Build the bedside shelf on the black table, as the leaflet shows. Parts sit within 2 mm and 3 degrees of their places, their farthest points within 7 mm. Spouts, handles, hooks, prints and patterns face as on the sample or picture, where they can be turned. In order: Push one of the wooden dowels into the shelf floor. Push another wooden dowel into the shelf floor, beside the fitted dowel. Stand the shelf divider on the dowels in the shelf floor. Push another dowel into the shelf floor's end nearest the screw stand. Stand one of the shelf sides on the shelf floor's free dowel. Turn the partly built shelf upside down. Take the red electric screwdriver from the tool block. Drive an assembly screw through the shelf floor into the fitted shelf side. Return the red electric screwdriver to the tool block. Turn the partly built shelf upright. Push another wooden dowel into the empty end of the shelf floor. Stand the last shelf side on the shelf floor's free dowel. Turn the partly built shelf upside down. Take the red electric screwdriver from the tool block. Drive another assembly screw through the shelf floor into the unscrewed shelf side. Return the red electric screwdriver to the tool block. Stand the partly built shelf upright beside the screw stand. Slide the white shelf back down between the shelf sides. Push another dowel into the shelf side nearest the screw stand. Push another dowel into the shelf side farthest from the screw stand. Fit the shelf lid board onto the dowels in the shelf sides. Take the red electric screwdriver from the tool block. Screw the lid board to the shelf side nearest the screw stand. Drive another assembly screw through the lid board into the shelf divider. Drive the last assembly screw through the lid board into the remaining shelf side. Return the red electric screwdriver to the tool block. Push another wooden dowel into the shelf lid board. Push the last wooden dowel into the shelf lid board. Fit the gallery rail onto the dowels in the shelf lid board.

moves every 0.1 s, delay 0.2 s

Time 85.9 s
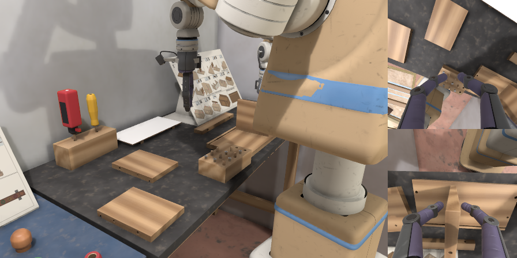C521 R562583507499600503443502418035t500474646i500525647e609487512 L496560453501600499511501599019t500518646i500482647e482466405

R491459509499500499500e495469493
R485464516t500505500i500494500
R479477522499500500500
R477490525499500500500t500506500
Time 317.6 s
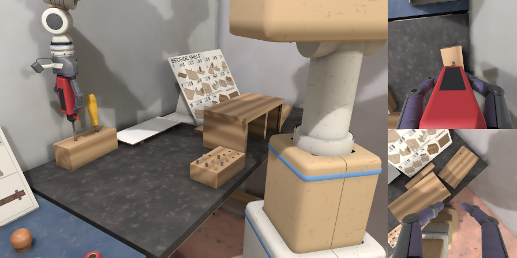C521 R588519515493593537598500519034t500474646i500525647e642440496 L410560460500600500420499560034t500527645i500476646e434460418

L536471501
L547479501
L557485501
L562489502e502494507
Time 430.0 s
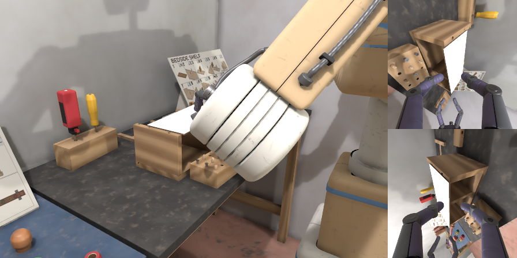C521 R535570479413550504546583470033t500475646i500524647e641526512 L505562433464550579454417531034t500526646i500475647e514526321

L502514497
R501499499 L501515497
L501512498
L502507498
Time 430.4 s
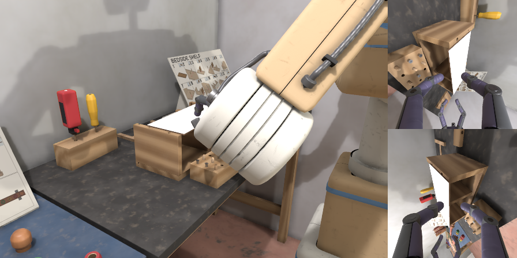C521 R535570479413550504546583470033t500475646i500524647e641526512 L505567432464550579454417531034t500526646i500475647e516528320

L502504498
hold
hold
hold
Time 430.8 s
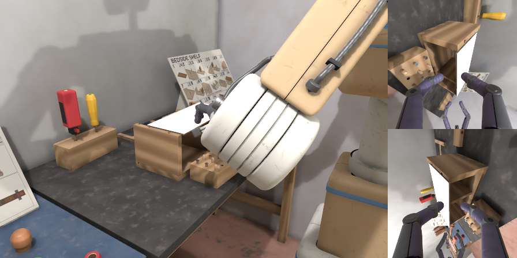C521 R535570479413550504546583470033t500475646i500524647e641526512 L506570431464550579454417531034t500526646i500475647e517528320

R499500500501500502500 L499500502501500502500
R495501501503500504500 L497501505503499504500
R491503502505499507500 L495503509505499507500
R487505504506499510500 L493504512506499509500
R482505505507499511500 L489505515507499511500
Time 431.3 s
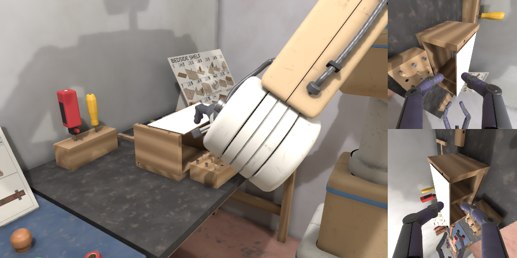C521 R534570479411546505543586472033t500475646i500524647e640528510 L504571433462546580457414528034t500526646i500475647e519531322

R478504507508499511500 L486505518507499511500
R477503508507500510500 L484503519506499509500
R477502509505500508500 L483501518505500508500
R478500509504500506500 L483500516505500507500
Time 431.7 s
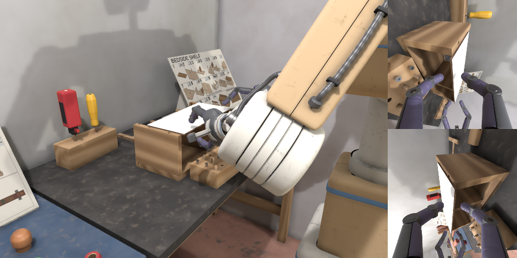C521 R525572482405532507530594482033t500475646i500524647e635533505 L499573440455532583470407520034t500526646i500475647e522535330

R481499507503500505500t500505500i500494500 L486501513503500505500t500494500i500505500
R486500505502500503500 L490500510502500503500
R492499503501500502500t500505500i500494500 L494499507502500502500t500494500i500505500
R497498501501500501500t500505500i500494499 Lt500494500i500505500
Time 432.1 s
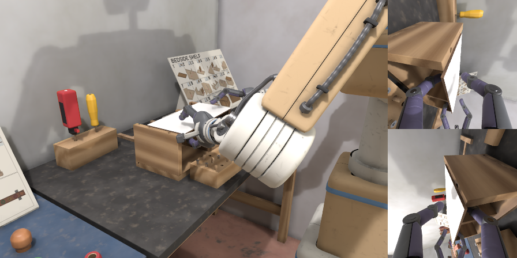C521 R516573485403523508521597487029t500477646i500522647e629534502 L492574447453523585478403514030t500523646i500477647e522537336

Rt500505500i500494500 Lt500494500i500505500
Rt500505500i500494500 Lt500494500i500505500
Rt500505500i500495500 Lt500494500i500505500
R501499500t500505500i500494500 Lt500494500i500505500
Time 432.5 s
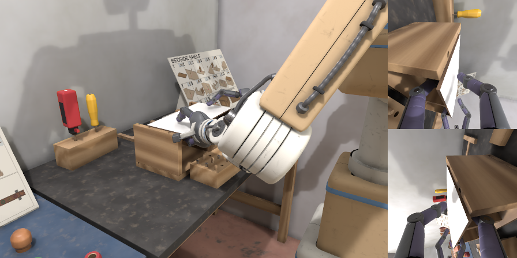C521 R514573486403521509520597488016t500483646i500515647e628534502 L491573448452521585480403513016t500515646i500482647e522537337

Rt500505500i500494500 Lt500494500i500505500
Rt500505500i500499500 Lt500494500i500505500
Rt500505500 Lt500500499i500505500
Rt500505500 Li500505500
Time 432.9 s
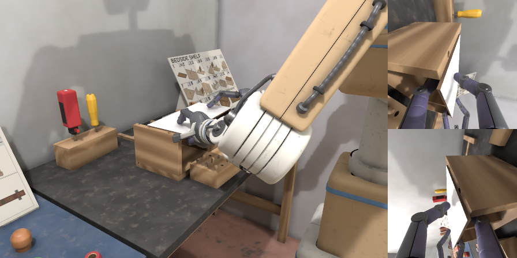C521 R514573486403522509520597488005t500489646i500511648e628534502 L491573448452521585480403513005t500509647i500488647e522537337

Rt500501499i500493498 Li500505500
Rt500505497i500485494 Lt500491497i500508496
Rt500511493i500476488 Lt500484493i500516491
Rt500516491i500474486 Lt500479490i500523486
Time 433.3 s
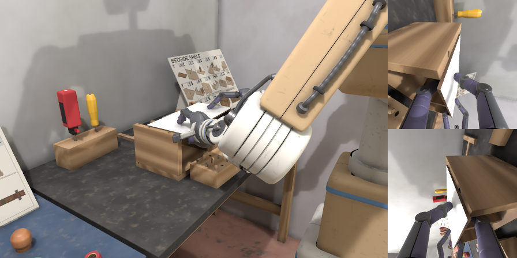C521 R514573486403522509520597488002t500493646i500511647e628534502 L491574448452521585479403513002t500511646i500492647e522537337

Rt500515492 Lt500481491
hold
Lt500483492
hold
R501497499 L501499498
R501496498 L501497498
R503492495499501499500 L502493496499500499500
R506487493499501498500 L504488493498500498500
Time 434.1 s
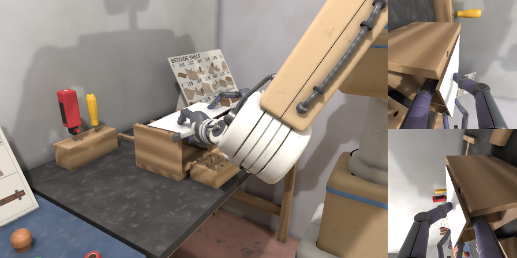C521 R514573486403522509521597488000t500494645i500509646e628534502 L491573448452521585480403513000t500507646i500492646e522537337

R508483491497501496500 L507483492497501495500
R510481491495501493500 L509479492495501493500
R511479491492500489500 L511478492493500489500
R511480491491500486500 L511479492491500486500
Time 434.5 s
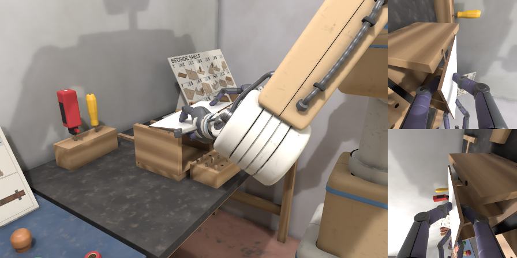C521 R517567483405528509526595483000t500494645i500508646e631532505 L493567445455529584473405518000t500506646i500492646e519534332

R510481492490500485500 L511481493490500485500
R509484492490500484500 L510483495489500485500
R507485493490501483500 L509485497488499485500
R506485493491502482500e471474516 L509485497487498485500e471473522
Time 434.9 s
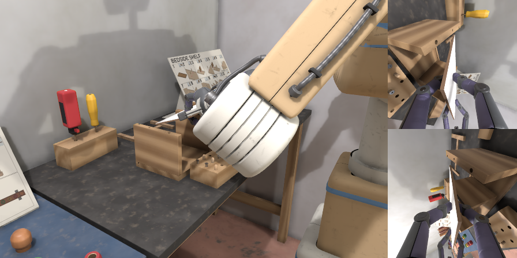C521 R521561480411546505543586472000t500494645i500508646e630525512 L497561442461546580457414528000t500506646i500492646e512527329

R505487494492503483500e458471511 L508487498487497486500e469468536
R505488495493503482500e450471503 L506487498487497486500e469463547
R504489495493503481500e445470496 L505489498485497487500e475461554
R504489495494504480500e444462494 L505489499483496487500e480457554
